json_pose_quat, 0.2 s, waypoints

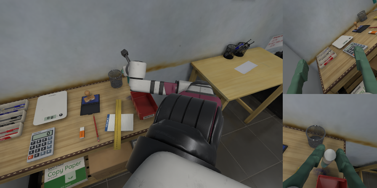R 403 -583 209, 56 -58 -60, -72 -69 0, 23. L 582 172 208, 45 -89 -7, -85 -40 -35, 100. Camera 84 -72 671, 29 -61 -74, -90 -43 0
{"right": {"position": [0.403, -0.583, 0.209], "rotation": [0.175, 0.822, -0.350, 0.413], "gripper": 0.023}, "left": {"position": [0.582, 0.172, 0.208], "rotation": [0.249, 0.544, -0.490, 0.634], "gripper": 0.100}}

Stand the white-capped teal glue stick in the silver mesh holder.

{"right": {"position": [0.492, -0.615, 0.213], "rotation": [0.180, 0.820, -0.361, 0.407], "gripper": 0.014}, "left": {"position": [0.581, 0.173, 0.209], "rotation": [0.250, 0.543, -0.490, 0.635]}}
